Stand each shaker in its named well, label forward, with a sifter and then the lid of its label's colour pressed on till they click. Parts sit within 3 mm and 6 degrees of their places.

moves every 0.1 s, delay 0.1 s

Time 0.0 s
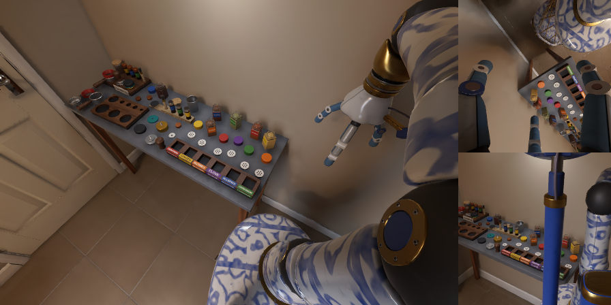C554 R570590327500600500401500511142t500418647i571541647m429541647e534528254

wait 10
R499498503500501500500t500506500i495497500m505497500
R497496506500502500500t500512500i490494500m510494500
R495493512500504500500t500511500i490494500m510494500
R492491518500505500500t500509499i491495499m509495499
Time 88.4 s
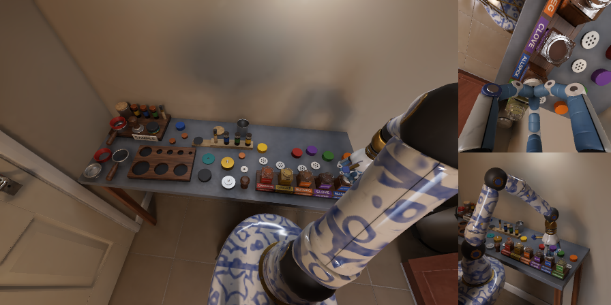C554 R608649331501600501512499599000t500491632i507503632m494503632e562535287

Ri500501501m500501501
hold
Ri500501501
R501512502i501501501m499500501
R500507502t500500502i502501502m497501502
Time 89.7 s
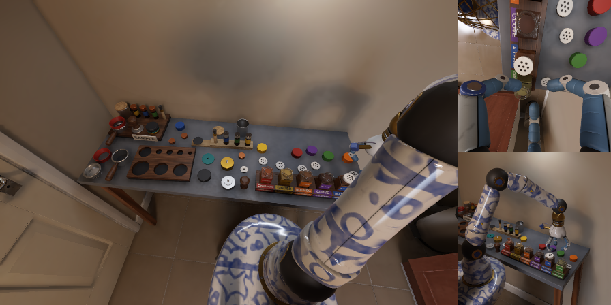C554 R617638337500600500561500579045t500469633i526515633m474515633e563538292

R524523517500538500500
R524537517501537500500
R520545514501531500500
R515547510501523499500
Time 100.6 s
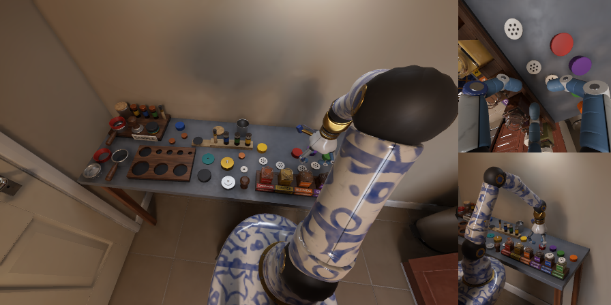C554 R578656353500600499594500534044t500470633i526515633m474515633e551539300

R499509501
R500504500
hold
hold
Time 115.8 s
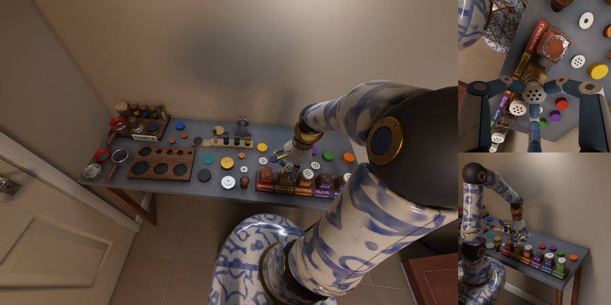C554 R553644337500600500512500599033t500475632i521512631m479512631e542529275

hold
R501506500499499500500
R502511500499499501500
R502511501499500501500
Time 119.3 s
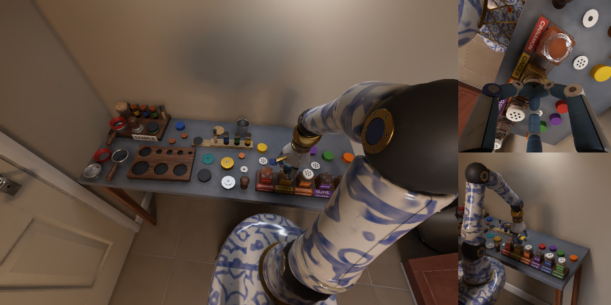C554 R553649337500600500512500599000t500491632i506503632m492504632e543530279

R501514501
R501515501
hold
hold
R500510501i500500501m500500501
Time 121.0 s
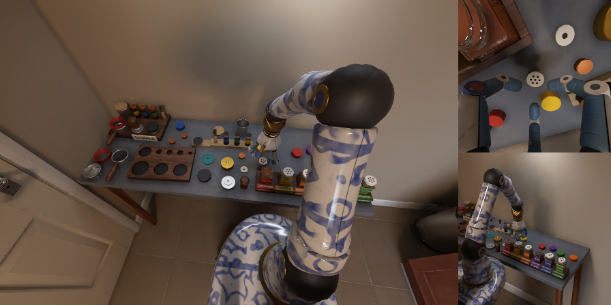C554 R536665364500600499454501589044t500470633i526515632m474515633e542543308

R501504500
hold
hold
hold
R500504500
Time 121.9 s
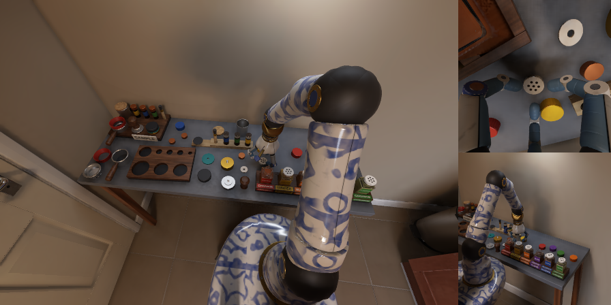C554 R536671364500600500454500589044t500470633i526515632m474515633e542546312

R500510500
R500505500
R500502500
Rt500504500i498499500m502499500
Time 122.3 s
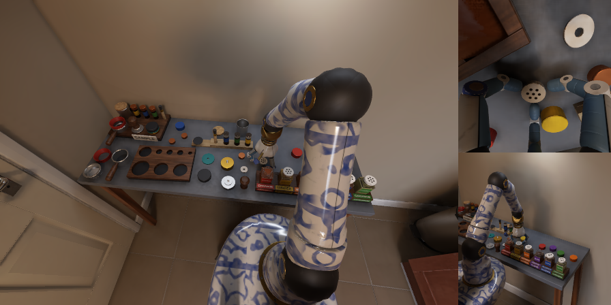C554 R536675364500600500454500589044t500470632i526515632m474515632e542548314

Rt500506500i493496500m507496500
Ri492495501m504498501
Rt500504501i496498501m504498501
Rt500499500i500500499m501500500
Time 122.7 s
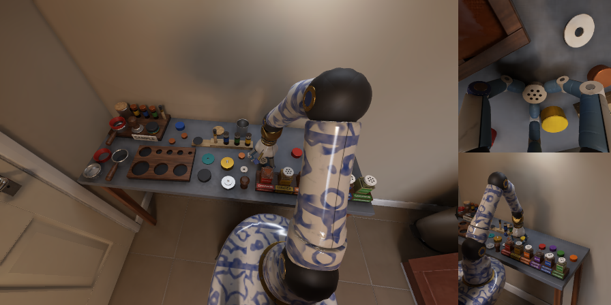C554 R536675364500600500454500589034t500475633i521512633m477513633e542548314

Rt500501499i497499498m504498498
Rt500503497i494497496m507496496
Rt500504498
hold
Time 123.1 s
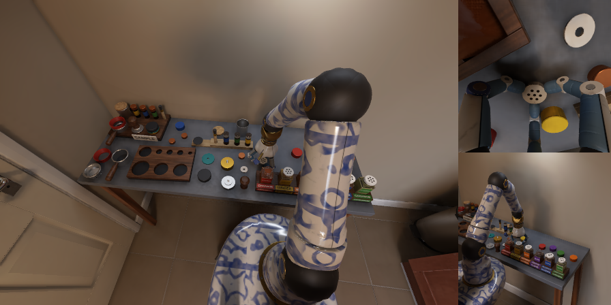C554 R536675364500600500454500589033t500475631i521512631m479512631e542548314

hold
R500493499
R500483499
R500467499
R500455497500502500500
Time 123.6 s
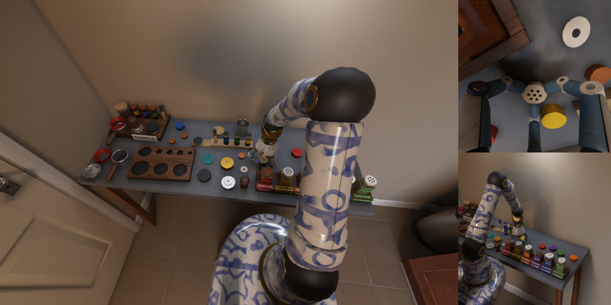C554 R536670364500600500454500589033t500475631i521512631m479512631e542544309

R499448487500508500500
R498446476500516500500
R497445463499525500500
R497448454499531500500
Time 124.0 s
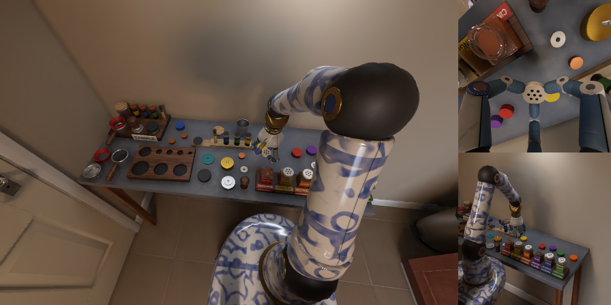C554 R536645354500600501476499597033t500475631i521512631m479512631e540533288

R497459456499529500500
R497475465499523500500
R498503480499514500500
R499526491499507500500
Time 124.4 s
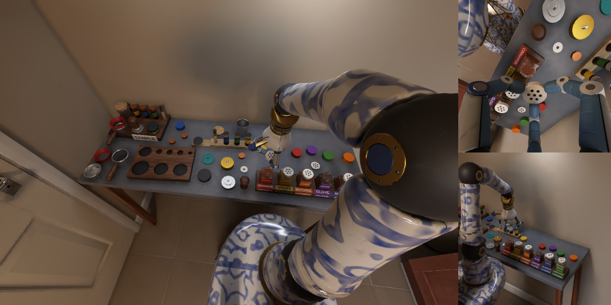C554 R535633340500600501508499600033t500475631i521512631m479512631e539528270

R500530498498503500500
R500522499
R500511500
R500504500
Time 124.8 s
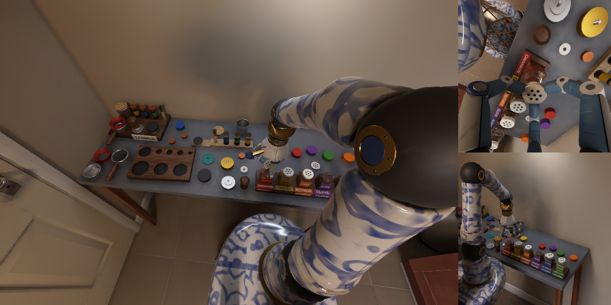C554 R535644339501600499512501599033t500475631i521512631m479512631e539529276

Ri495496498m506498498
hold
hold
hold
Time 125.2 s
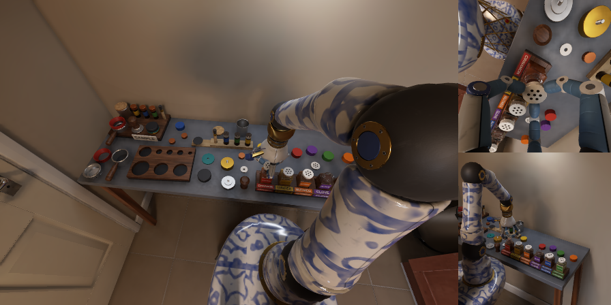C554 R535644339501600499512501599033t500475631i522512632m479512632e539529276

hold
R502506499
R503512498
R502511499
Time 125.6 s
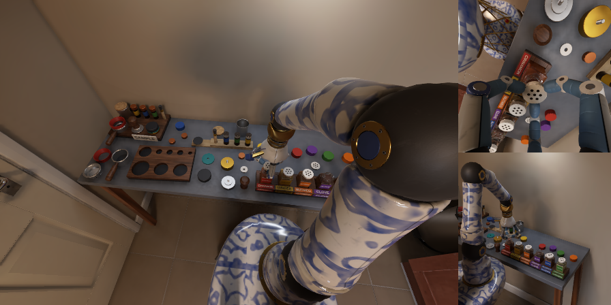C554 R535647338500600499512501599033t500475631i522511632m479512632e539530278

R500508500
R500506500
R500506500i494498497m505496497
R500505500
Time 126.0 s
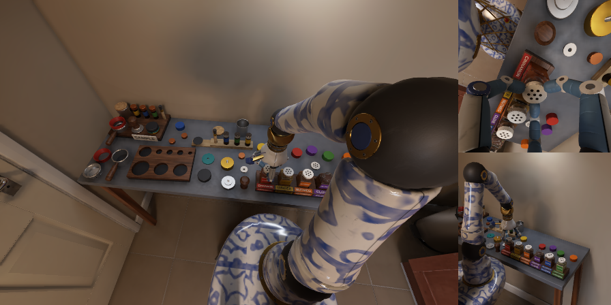C554 R535650338501600499512501599033t500475631i522512632m479512632e539530280

R500503500t500502499i495498498m504497498
Rt500501500i499499500m502500500
R500500500t500499500i501500500m500501500
Rt500499500i501500500m499501500
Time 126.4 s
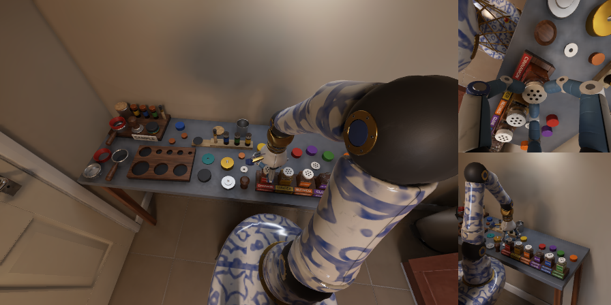C554 R535651338501600499512501599034t500475632i522512632m479512632e539530281

Rt500498500i502501500m499501500
Rt500497500i502501500m498502500
Ri502501500m498502500
Rm498501500
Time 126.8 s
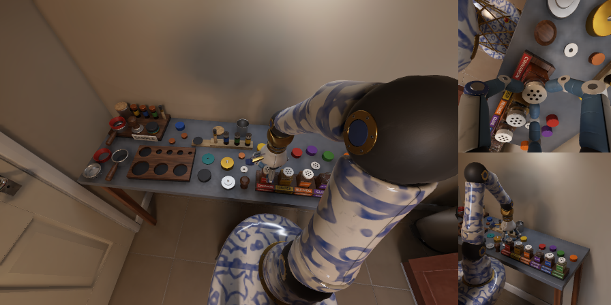C554 R535651338501600499512501599040t500471632i524513632m476514632e539530281

R499495500i501501500m498501500
R499487501t500502501i500501501m500500501
R499486501501500501500t500506501i496499501m503498501
hold
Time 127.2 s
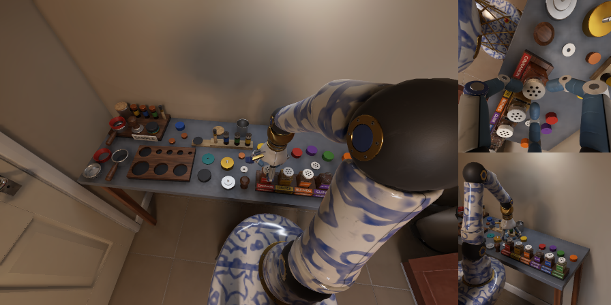C554 R535647339500600500512500599037t500475633i523514633m477514633e539530278

R500498501t500504500i496498500m504497500
Rt500503500i495497500m505497500
R500499500m505497500
Rt500503500i496497500m505497500
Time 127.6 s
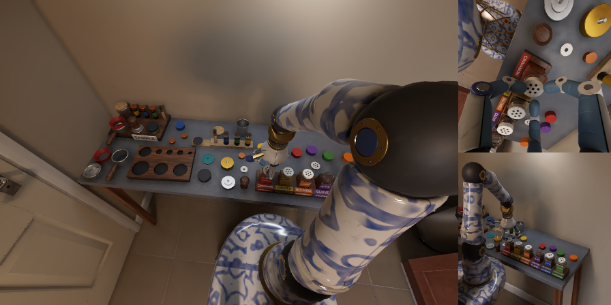C554 R535646339500600500512500599027t500478633i519511633m481511633e539530277

Rt500503500i495497500m505497500
R500501500t500503500i495497500m505497500
Rt500504500i495497500m505497500
R500501500t500504500i495497500m505497500
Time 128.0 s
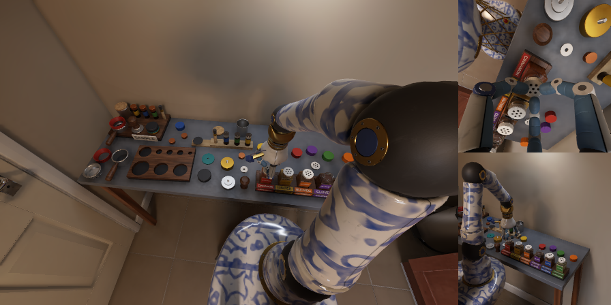C554 R535647339500600500512500599014t500483633i513507633m488507633e539530277

R500502500t500504500i495497500m505497500
R500503500t500504500i495497500m505497500
R500505500t500505500i495497500m505497500
R500506500t500505500i495497500m505497500
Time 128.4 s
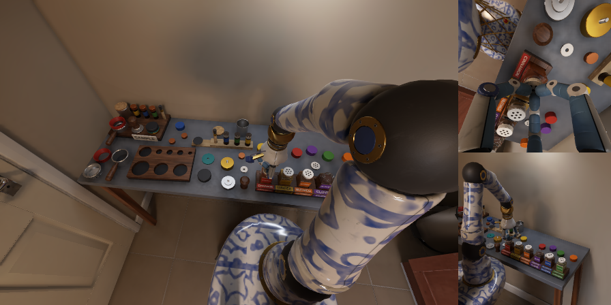C554 R535648339500600500512500599002t500488633i507504633m493503633e539530279

R500507500t500505500
R500511500t500505500i496499500m503499500
R500513500t500505500
R500515500
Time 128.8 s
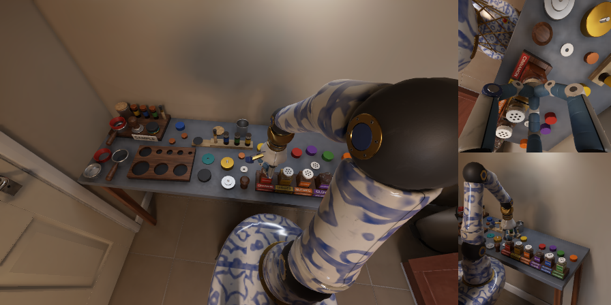C554 R535649340500600501512499599000t500491633i507503633m493503633e539530280

R500515501t500505500
R500515501t500505496i492496494m508496494
Rt500515488i480489481m520489481
Rt500522480i472484467m528484467
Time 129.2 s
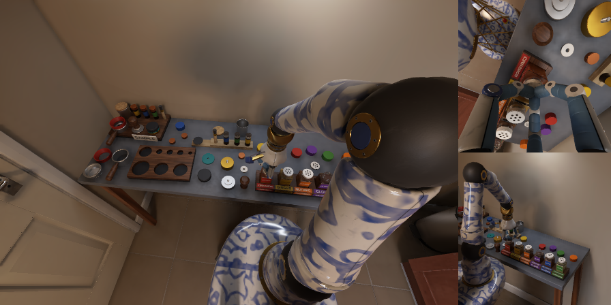C554 R535649340500600501512499599000t500493629i506502630m494503630e539530281

Rt500522481i472485467m528484467
R501513500t500522482m528484468
R501514500
Rt500499503i499501503m500500503
R500515500t500501503i498499503m502499503
Ri498500503
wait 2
R501512500
R501506499t500500501i497499500m502499500
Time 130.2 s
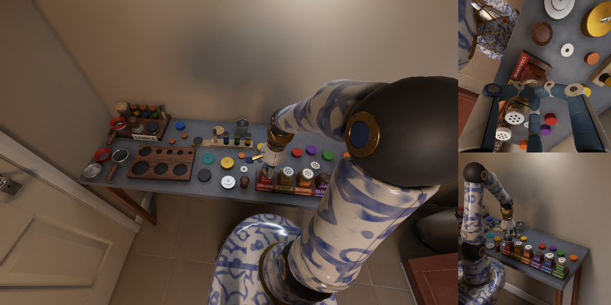C554 R535649340499600501512499599000t500493630i506502630m494503630e539530281

R505497500499501499500t500497501i500501500m500501500
R511487502499502499500t500489502i509506501m491506502
R523476506500505500500t500482502i517511501m483510502
R536472511500509500500t500481502i518511501m482511501
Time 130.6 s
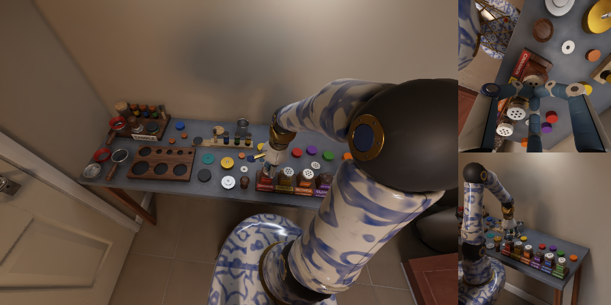C554 R538645340500600500514500599010t500485632i510506631m490506632e540529276

R548478516500512500500
R555489519500513500500t500495500
R561500520500514500500t500499499
R562511520500515499500
